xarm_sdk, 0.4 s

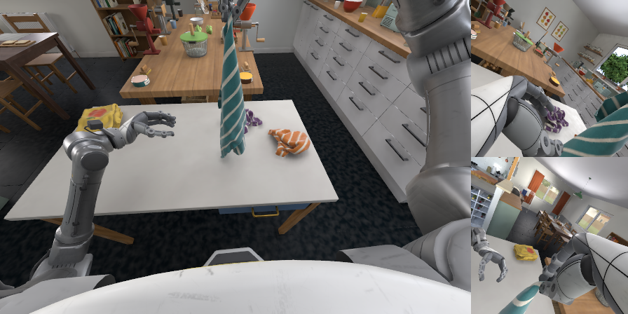R 598 -30 1323, 7 31 -95, 45 83 31, 0, tips 17 40 134, 25 53 135, 7 56 137, -11 51 132. L 561 184 1041, 7 -95 -31, -100 -7 0, 50, tips 13 -18 134, 25 -84 136, 7 -84 136, -11 -85 131. Base. Camera 129 -6 1413, 60 -5 -80, -9 -100 0
right.set_servo_cartesian([598.4, -30.3, 1322.9, 161.8, -4.9, 153.0])
right.set_gripper_position(0)
right.move_thumb(16.7, 39.6, 134.5)
right.move_index(24.8, 53.2, 135.2)
right.move_middle(7.0, 56.2, 136.5)
right.move_ring(-11.2, 51.5, 131.5)
left.set_servo_cartesian([560.9, 183.7, 1041.2, -179.8, -72.0, -86.0])
left.set_gripper_position(410)
left.move_thumb(13.2, -17.8, 134.3)
left.move_index(24.5, -84.1, 135.8)
left.move_middle(6.7, -83.9, 135.6)
left.move_ring(-11.3, -84.6, 131.2)
base.move(0.0, 0.0, 0.0)

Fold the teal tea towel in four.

right.set_servo_cartesian([598.4, -30.2, 1323.0, 161.8, -4.9, 153.1])
right.move_thumb(18.3, 58.5, 127.7)
right.move_index(22.5, 43.9, 131.3)
right.move_middle(6.5, 49.2, 132.9)
right.move_ring(-11.2, 51.4, 130.8)
left.set_servo_cartesian([560.9, 183.8, 1041.2, -179.8, -72.0, -85.9])
left.set_gripper_position(395)
left.move_thumb(13.2, -18.8, 134.3)
left.move_index(24.5, -82.1, 135.7)
left.move_middle(6.7, -81.9, 135.6)
left.move_ring(-11.4, -84.4, 131.1)
base.move(0.0, -0.2, 0.0)
